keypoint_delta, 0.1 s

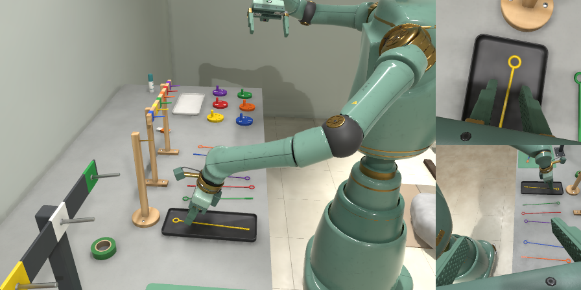R 174 277 1262, 2 62 -78, -99 -12 -12, 110. L -77 676 783, -41 91 7, 17 0 99, 30. Camera 1508, 0 50 87, 100 0 0

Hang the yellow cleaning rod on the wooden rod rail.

L499504501498501485503501513
